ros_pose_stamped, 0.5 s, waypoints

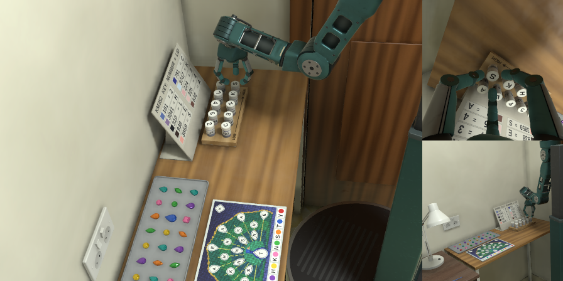R 498 -62 89, 0 0 -100, -40 91 0, 38, tips 0 -27 152, 24 14 152, -24 14 152. Base. Camera -205 1067 1258, 40 -55 -74, -86 -51 -9
pose: {position: {x: 0.4983, y: -0.0617, z: 0.0895}, orientation: {x: -0.207, y: 0.978, z: 0.000, w: 0.000}}
gripper: {position: 0.0379}
thumb: {thumb_x: 0.0000, thumb_y: -0.0266, thumb_z: 0.1519}
index: {index_x: 0.0238, index_y: 0.0137, index_z: 0.1522}
middle: {middle_x: -0.0240, middle_y: 0.0138, middle_z: 0.1523}
base: {forward: 0.0000, left: 0.0000, turn_left: 0.000}

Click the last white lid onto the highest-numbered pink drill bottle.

pose: {position: {x: 0.4419, y: -0.0889, z: 0.1713}, orientation: {x: -0.273, y: 0.962, z: -0.001, w: 0.003}}
gripper: {position: 0.0742}
thumb: {thumb_x: 0.0000, thumb_y: -0.0477, thumb_z: 0.1522}
index: {index_x: 0.0415, index_y: 0.0233, index_z: 0.1523}
middle: {middle_x: -0.0416, middle_y: 0.0233, middle_z: 0.1524}
